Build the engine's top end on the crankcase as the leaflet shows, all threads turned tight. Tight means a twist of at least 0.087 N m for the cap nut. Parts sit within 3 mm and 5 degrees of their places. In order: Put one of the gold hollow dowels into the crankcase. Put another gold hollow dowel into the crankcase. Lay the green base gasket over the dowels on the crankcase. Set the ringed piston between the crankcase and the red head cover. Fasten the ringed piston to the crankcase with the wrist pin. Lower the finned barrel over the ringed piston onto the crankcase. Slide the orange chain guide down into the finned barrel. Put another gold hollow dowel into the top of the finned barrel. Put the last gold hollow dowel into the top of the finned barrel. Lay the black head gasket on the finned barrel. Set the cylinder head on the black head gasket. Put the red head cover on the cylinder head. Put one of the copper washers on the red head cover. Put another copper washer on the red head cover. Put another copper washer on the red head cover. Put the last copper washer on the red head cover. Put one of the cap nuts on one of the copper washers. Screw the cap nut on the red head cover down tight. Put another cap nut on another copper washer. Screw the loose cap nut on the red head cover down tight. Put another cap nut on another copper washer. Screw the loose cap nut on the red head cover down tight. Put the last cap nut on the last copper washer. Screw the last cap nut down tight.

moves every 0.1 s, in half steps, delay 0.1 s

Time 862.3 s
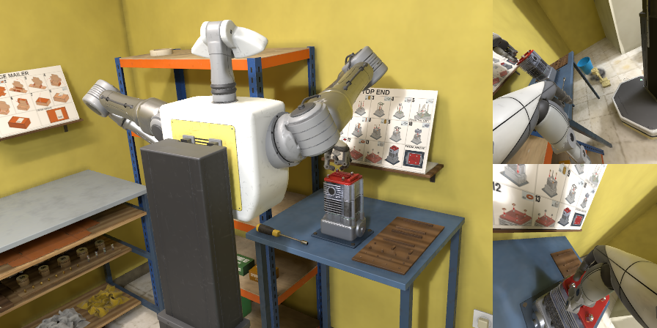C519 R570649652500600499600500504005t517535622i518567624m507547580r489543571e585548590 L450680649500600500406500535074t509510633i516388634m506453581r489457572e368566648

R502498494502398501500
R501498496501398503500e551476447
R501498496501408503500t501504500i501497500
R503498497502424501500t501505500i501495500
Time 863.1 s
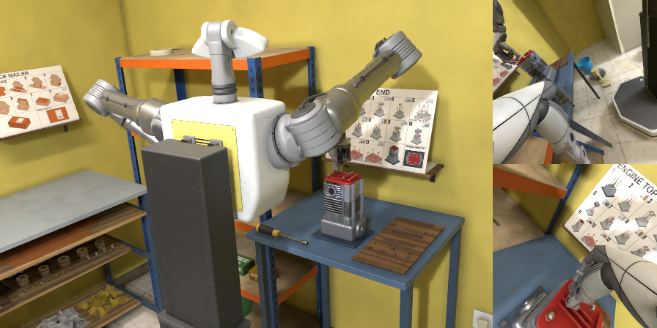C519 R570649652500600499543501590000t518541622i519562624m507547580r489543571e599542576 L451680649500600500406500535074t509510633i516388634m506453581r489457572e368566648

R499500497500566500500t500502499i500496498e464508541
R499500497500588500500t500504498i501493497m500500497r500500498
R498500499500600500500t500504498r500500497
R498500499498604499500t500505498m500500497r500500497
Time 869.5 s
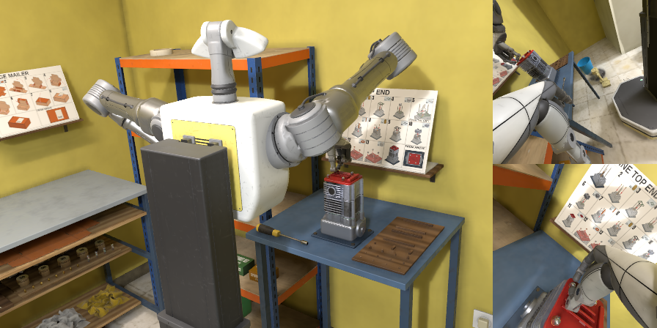C519 R570649652500600499553501585002t518538623i519564624m507547580r489543571e598542577 L451680649500600500406500535074t509510633i516388634m506453581r489457572e368566648

R501498498501504503500t501506500i500499500
R499500497502532501500t500501499i500499499
R499500497500558500500t501505497i501495497m500500499r500500499
R499500497500582500500m500500497r500500497e454512550
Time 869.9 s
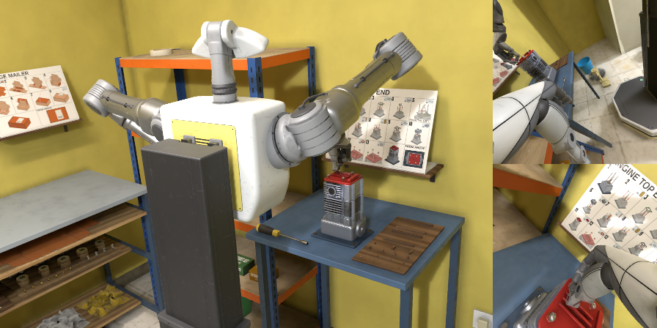C519 R570649651500600500556500583000t518542623i519562624m507547580r489543571e597543578 L450680649500600500406500535074t509510633i516388634m506453581r489457572e368566648

R499500497500596500500
R498500499500602500500t501506498i501494498m500500496r500500497
R498500499500602500500t501507498m500500497r500500497
R501500498499600497500t501508497i501493497m500500497
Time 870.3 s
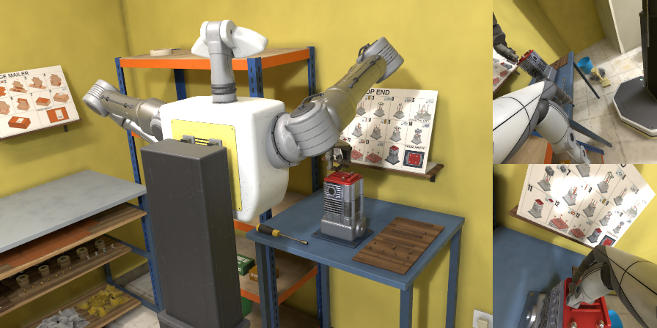C519 R570649651499600500597501526000t518542622i519561623m507547576r489543568e587548589 L450680649500600500406500535074t509510633i516388634m506453581r489457572e368566648

R501500498499600497500t501509497i501493497m500500497r500501497
R500500500500602500500t501510496i501492496m500500497
R500500500500600500500t501511496i501491496m500500497r500501498
R503500499500600500500t501512495i501490495m500501497r500501498
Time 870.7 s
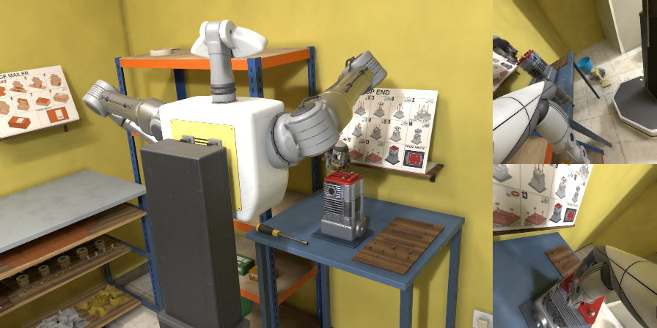C519 R569648652499600500588501453000t518542623i519561624m507547572r489544564e580559597 L450680649500600500406500535074t509510633i516388634m506453581r489457572e368566648

R503502499500600500500t501513495i502489495r500501498
R503502499501602498500
R503502499501600498500t501513494i502489494m500501498r500501498
R503502497502600501500
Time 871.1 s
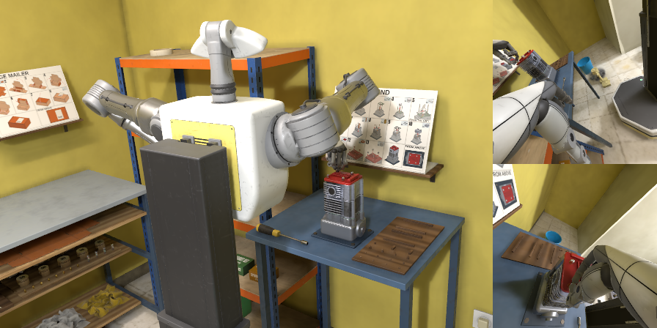C519 R569648652500600500532500405000t518542623i519561624m507548570r489545562e578572599 L450680649500600500406500535074t509510633i516388634m506453581r489457572e368566648

R503502497502594501500
R503502497500578500500
R504500495500560500500t501508497i501493497
R504500495500538500500t500501500i500499500
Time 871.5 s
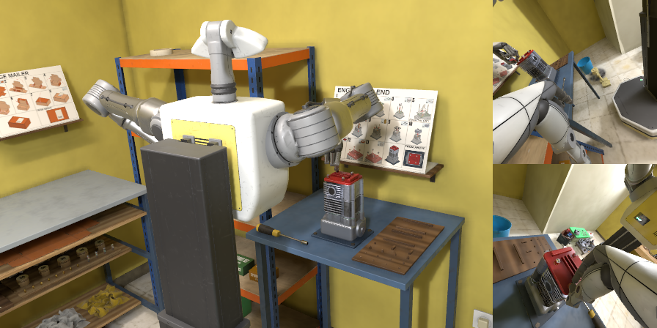C519 R569648653500600500470500405000t518542623i519561624m507549568r489546561e582579597 L450680649500600500406500535074t509510633i516388634m506453581r489457572e368566648

R504500495500518500500t500499500i500501500
R504500495500508500500
R502500494500494500500t500498500i500501500
R499500496500468500500t500498500i500502500
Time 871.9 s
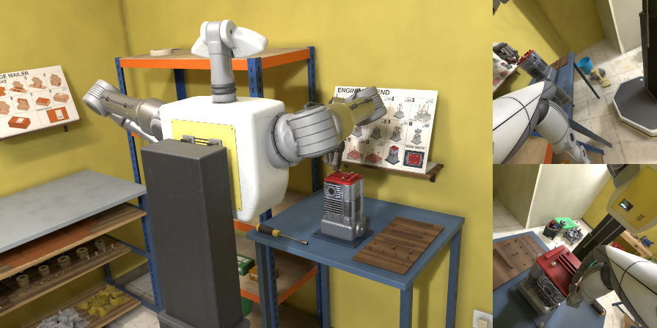C519 R570649653500600500458500409000t518541623i519562624m507549568r489546561e583580596 L450680649500600500406500535074t509510633i516388634m506453581r489457572e368566648

R497498495500442500500t499496500i499505500
R497496495500418500500t499494500i499506500m500499505r500498504e466464520
R497494495500404500500t499496500i499504500m500498508r500498507
R500494494501400498500i500501500m500498508r500497507
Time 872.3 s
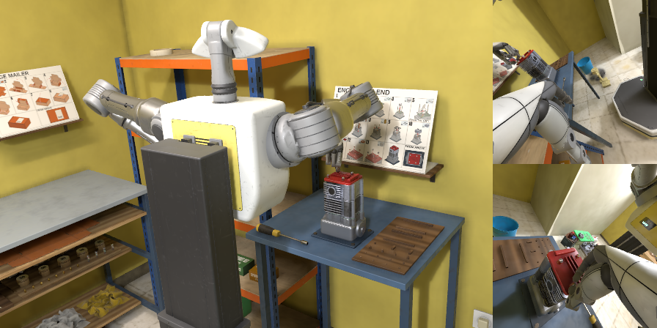C519 R570649652500600501507501400005t517536623i518567624m507548571r489545563e578572599 L450680649500600500406500535074t509510633i516388634m506453581r489457572e368566648

R502496494501400498500i500499500m500500506r500499506
R502496494500400500500m500500502
R502496494500400500500m500500502
R499496496500400500500m500500502r500500501
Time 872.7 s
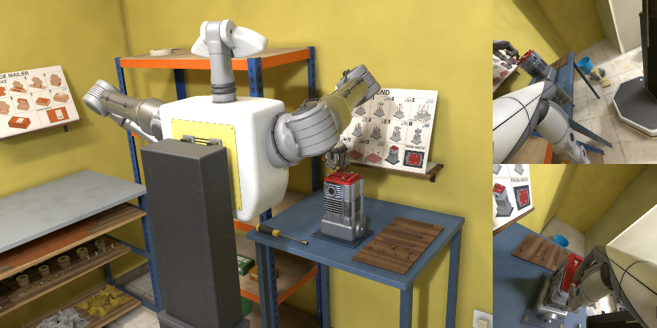C519 R570649652499600500575501433006t517535623i518567624m507547577r489543570e580560597 L450680649500600500406500535074t509510633i516388634m506453581r489457572e368566648

R501496496500402500500r500500501
R501496496500402500500m500501502
R502498494500402500500
R501498496502402501500
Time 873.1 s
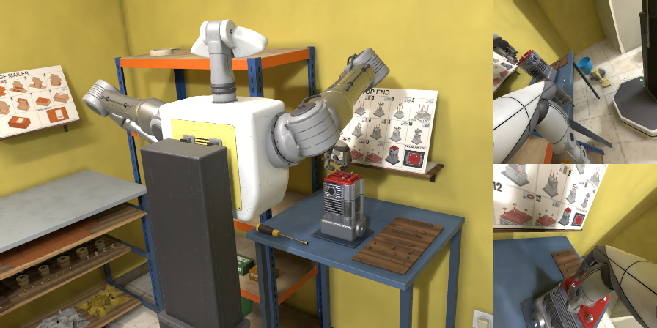C519 R570649652499600499600501494006t517535623i518567624m507547579r489543571e584551592 L450680649500600500406500535074t509510633i516388634m506453581r489457572e368566648

R501498496502400501500e545466454
R501498496502400501500
R501498496501408503500t501504500i501497500
R503500497501424503500t501506500i501494500
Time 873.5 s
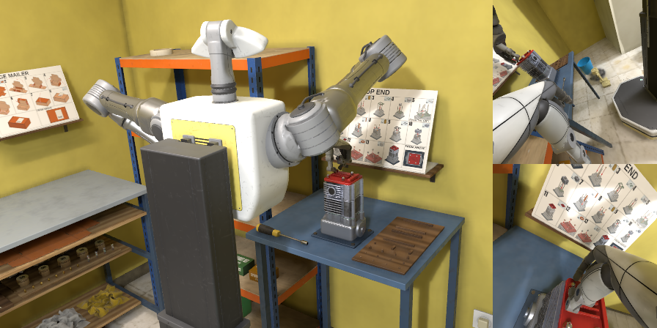C519 R570649652500600499569501572006t517535623i518567624m507547580r489543571e596543579 L450680649500600500406500535074t509510633i516388634m506453581r489457572e368566648

R505500497502446501500
R503500497501474503500t501506500i500494500
Rt501506500i500500499
Rt500502499i500497498
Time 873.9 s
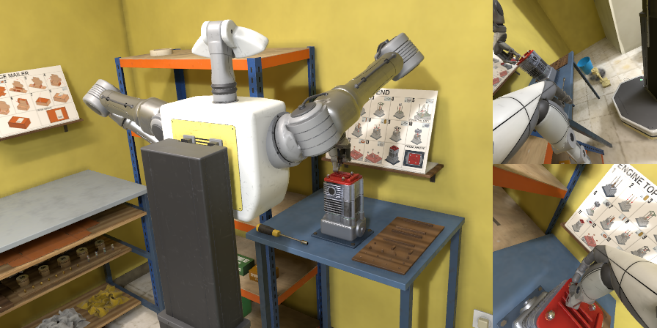C519 R570649652500600499542501591000t518542623i519562625m507547580r489543571e601543575 L451680649500600500406500535074t509510633i516388634m506453581r489457572e368566648

Rt500504498i501494497m500500498r500500498
Rm500500497r500500497
Rt500505498i501493498m500500496
R501500496t500506497i501493497r500501498
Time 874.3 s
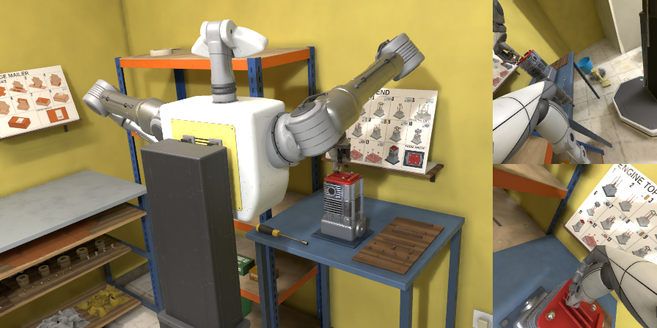C519 R570649652499600499542501591000t518542623i519562624m507548578r489543569e601543574 L450680649500600500406500535074t509510633i516388634m506453581r489457572e368566648

Rt500507497i501492497m500500497r500501498
R501500496500514500500t501508497i502491496r500501498
R501500496500548500500t501509497e470504532
R499500496500576500500t501510496i502490495r500500499
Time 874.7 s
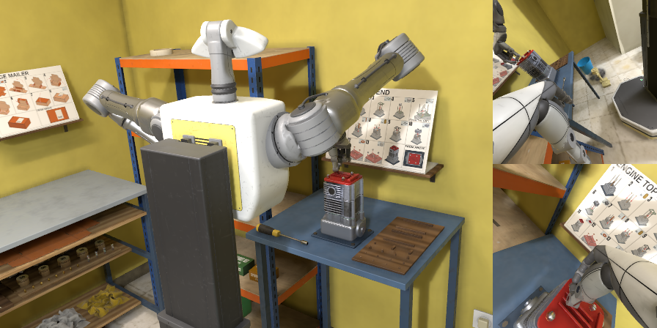C519 R570649652499600499551501586000t518542622i519561624m507548575r489544567e598543577 L450680649500600500406500535074t509510633i516388634m506453581r489457572e368566648

R499500497501588498500t501510496i501489495m500500499r500500499
R499502497501590498500t501511495i501488494
R499502497500588500500t501512495m500500499r500500499
R499500497498588499500t501513494i502488493m500500499
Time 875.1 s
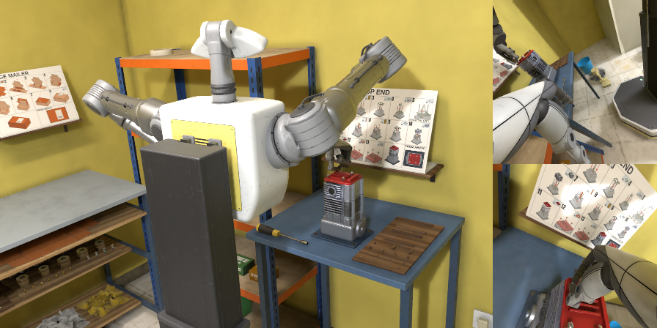C519 R570649651499600500593501538000t518542623i519561624m507548574r489544566e589547587 L450680649500600500406500535074t509510633i516388634m506453581r489457572e368566648

R499500497498588499500t501514494i502487493r500501499
R501502498501588498500t502515494i503486493m500500498r500501499
R501500498501588498500t501515493i503486492r500501499
R501500498500588500500t502516493i503485492r500500499
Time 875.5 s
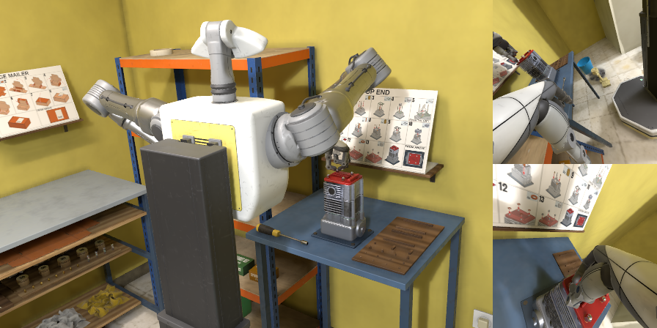C519 R569649652500600500596500472000t518542623i519561624m507548572r489545564e582556595 L450680649500600500406500535074t509510633i516388634m506453581r489457572e368566648

R503502499502588501500t502517492i503484491m500500499r500500499
R503502499500584500500t502518492r500500499
R503502499500576500500t502519491i504483490r500500499
R503502499501568498500t502520491m500500499r500500499
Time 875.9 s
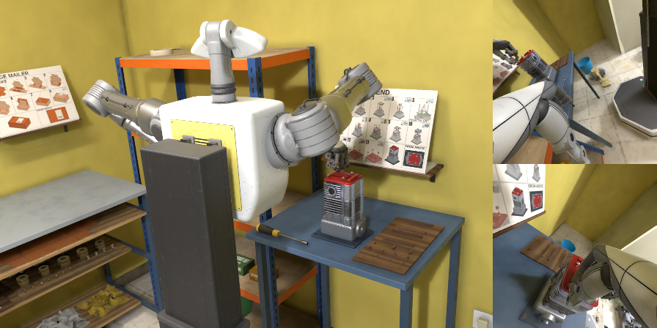C519 R569649652499600500560500420000t518542623i519560624m507548571r489545563e578567598 L450680649500600500406500535074t509510633i516388634m506453581r489457572e368566648

R503502499501564498500t502520490i504482489
R503502497502564501500t502521490i504481488m500501498r500501499
R503502497502564501500t502522490
R503502497500564500500t502522489i504480487r500501499
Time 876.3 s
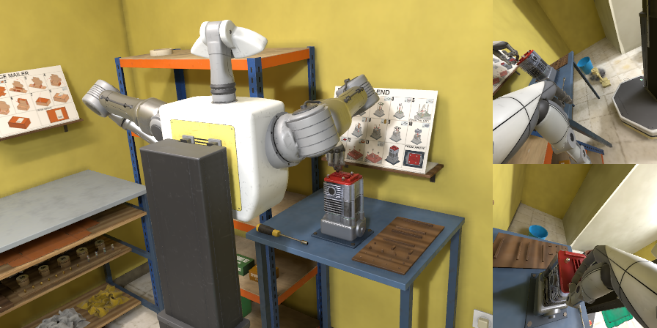C519 R569649652500600500515500401000t518542623i519560624m507548569r489546562e579575599 L450680649500600500406500535074t509510633i516388634m506453581r489457572e368566648

R505502497500564500500t502523488m500500499r500500499
R505502497502566501500t503523488i504479486
R506502496503566499500t503523488r500500499
R506502496500564500500t503523488
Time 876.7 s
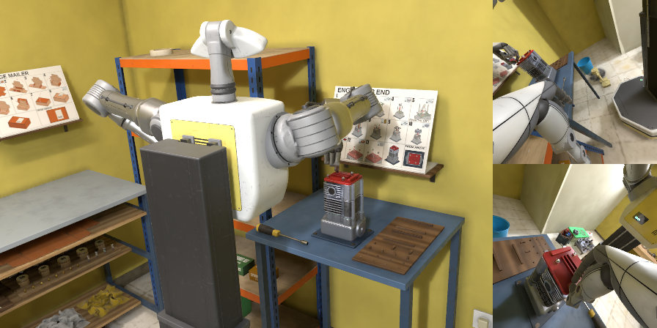C519 R569649653500600500473500404000t518542623i520561624m507548568r489546561e581579597 L450680649500600500406500535074t509510633i516388634m506453581r489457572e368566648

R506502496500566500500t503523488e532514479
R506502496500566500500t502523488i504479487
R506502494502566501500t502524488
R506502494502566501500t503524488
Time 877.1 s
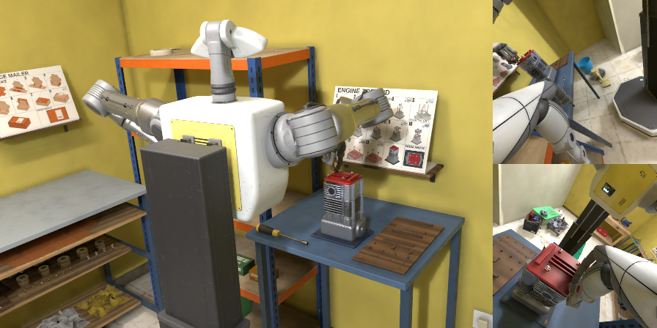C519 R569649653501600500427501431000t518541623i519560624m507548568r489546561e592582590 L450680649500600500406500535074t509510633i516388634m506453581r489457572e368566648

R507502492502566501500t503524488
R505502491501566503500t503524488
R505500491501566503500t503524488
R505500491499566502500t503524487
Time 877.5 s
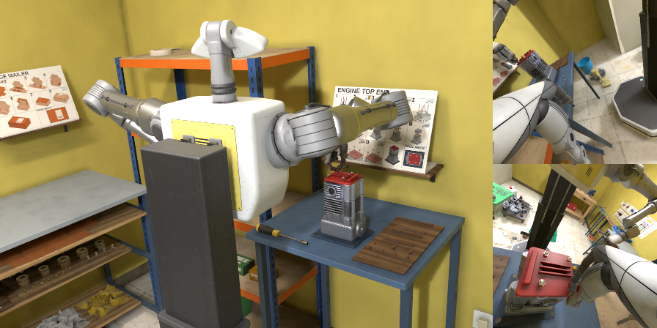C519 R569649653501600500403501474000t518541623i520560624m507548568r489546561e604582579 L450680649500600500406500535074t509510633i516388634m506453581r489457572e368566648

R504502493502564501500t503524487i504480487
R504502493502554501500t503524488
R502500492501532503500t503524488
Rt503524487
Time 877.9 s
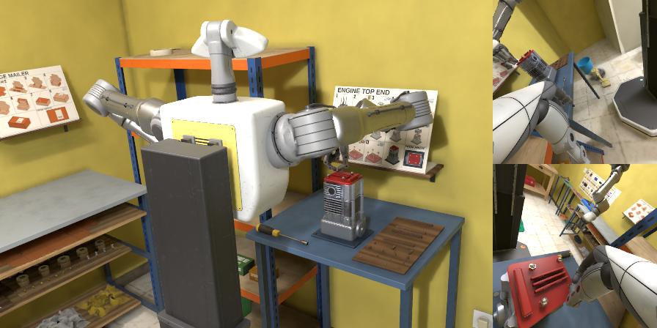C519 R570649653501600500401501516000t518541623i519561624m507548568r489546561e611581570 L450680649500600500406500535074t509510633i516388634m506453581r489457572e368566648

R502502494t503524487
Rt503524487
Rt502515493i503487493
R502498494t500503499i500498499
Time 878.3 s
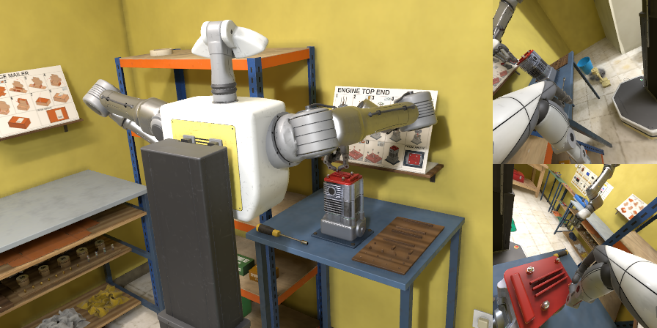C519 R570649653500600500402500518000t518541623i519561624m507548568r489546561e611581570 L450680649500600500406500535074t509510633i516388634m506453581r489457572e368566648

Rt500499500i500501500
hold
R501492496t500498500i500501500
R500480500t500498500i500501500
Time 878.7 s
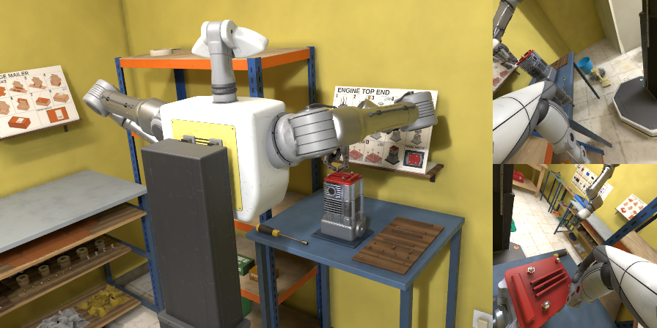C519 R570648653500600500402500518000t518541623i519562624m507548568r489546561e611581570 L451680649500600500406500535074t509510633i516388634m506453581r489457572e368566648

R501470504t499495500i499504500m500500501r500499501
R501472509m500499506r500498505
R503478509m500498508r500497507
R503484505t500499499i500501499m500498508r500498507
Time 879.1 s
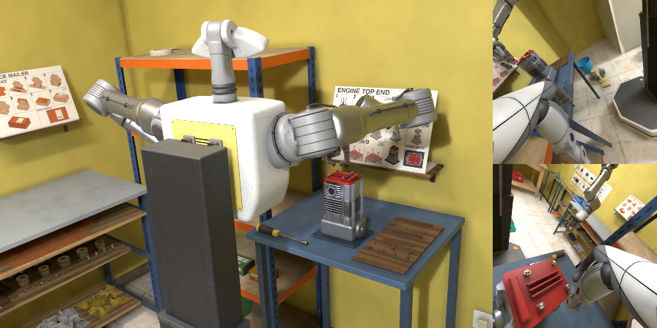C519 R570643654500600500402500518004t517536623i518565624m507548572r489545563e610578571 L450680649500600500406500535074t509510633i516388634m506453581r489457572e368566648

R501490503m500500503r500499506
Rm499500502
Rm499500502
R499498496
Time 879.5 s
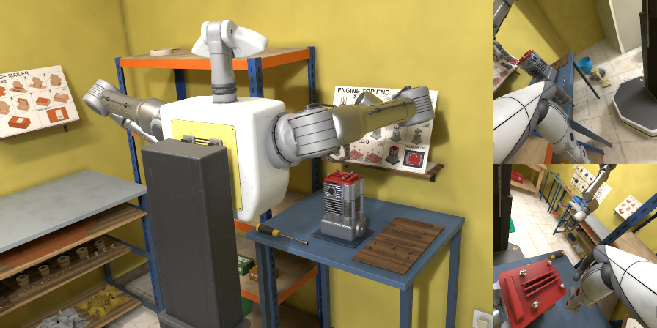C519 R571642656500600500402500518004t517536622i518566623m507546578r489543571e610577572 L450680649500600500406500535074t509510633i516388634m506453581r489457572e368566648

Rm500500502
Rm500501502
hold
R506496494500498500500t499496500i499503500
R516488482500492500500t499493500i499506500
R531478470500486500500t499490500i499509500
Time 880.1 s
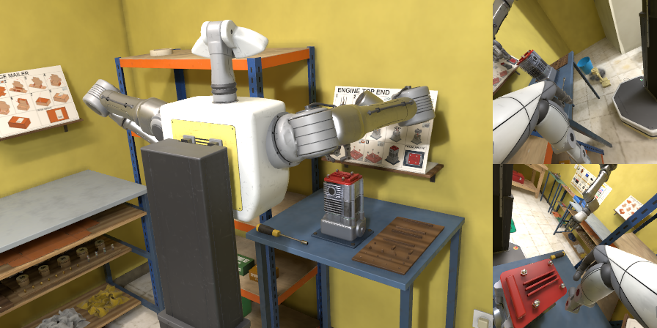C519 R572641654500600500401500515009t517533622i518569624m507547580r489543571e611577571 L450680649500600500406500535074t509510633i516388634m506453581r489457572e368566648

R546466456500480500500t498489500i499511500
R558460445500474500500t498489500i499511500
R563456441498472499500t499491501i499508501
R567454438498470499500t499495501
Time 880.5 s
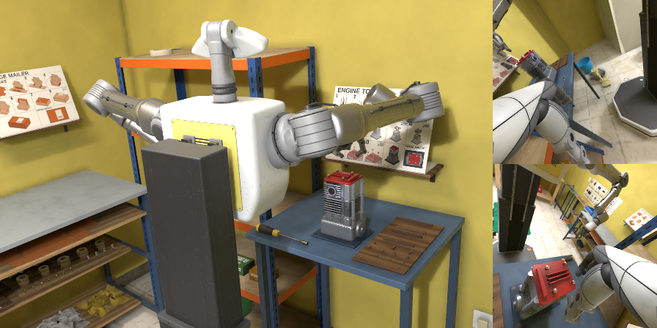C519 R582634645500600501400500500026t515521622i517581624m506547580r489543571e614574566 L451680649500600500406500535074t509510633i516388634m506453581r489457572e368566648

R567454438498468499500e512470477
R563456441498470499500e509468480
R560456444498472499500
R554462450498476499500
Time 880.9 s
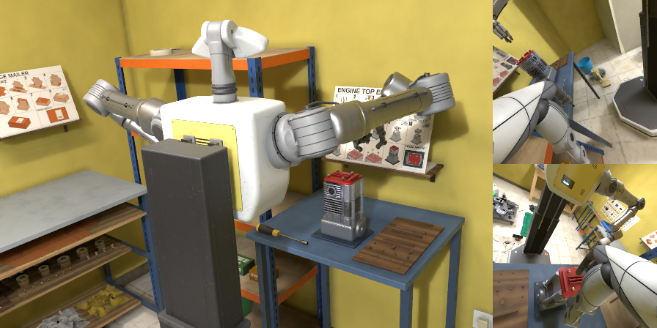C519 R598623632500600501403501475031t514518623i516583625m506547580r489543571e619566557 L450680649500600500406500535074t509510633i516388634m506453581r489457572e368566648

R540472462498482499500
R523484476498490499500
R510492489498496499500
hold
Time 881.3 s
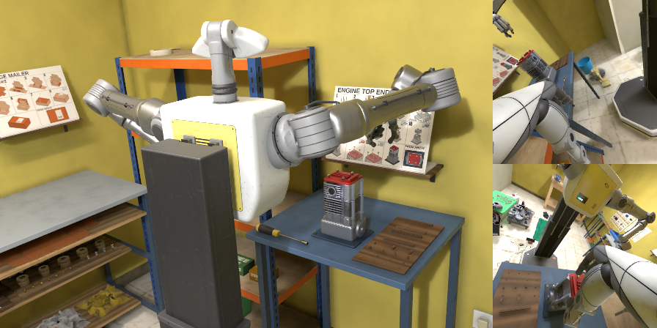C519 R604619626500600501406501466031t514518623i516583625m506547580r489543571e619564555 L451680649500600500406500535074t509510633i516388634m506453581r489457572e368566648

hold
hold
R499498496
hold
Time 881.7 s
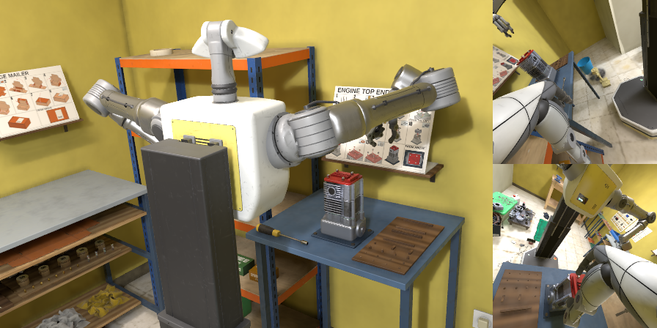C519 R604619626501600500406501466031t514518623i516583625m506547580r489543571e619563555 L451680649500600500406500535074t509510633i516388634m506453581r489457572e368566648

hold
hold
hold
hold
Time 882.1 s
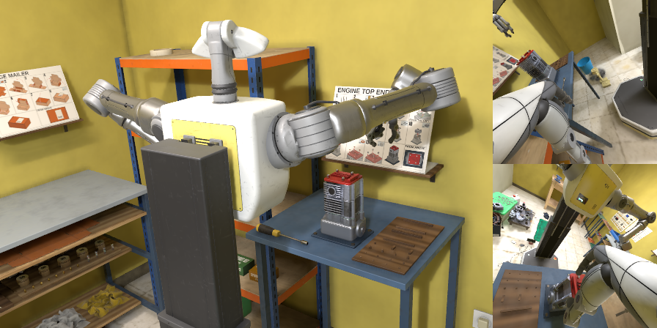C519 R604619626501600500406501466031t514518623i516583625m506547580r489543571e619563555 L450680649500600500406500535074t509510633i516388634m506453581r489457572e368566648

hold
hold
hold
hold
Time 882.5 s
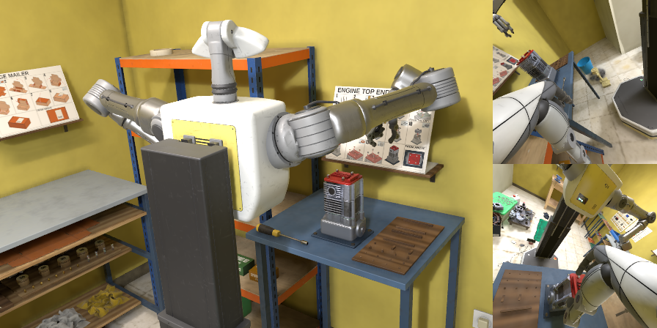C519 R604619626501600500406501466031t514518623i516583625m506547580r489543571e619563555 L450680649500600500406500535074t509510633i516388634m506453581r489457572e368566648

done
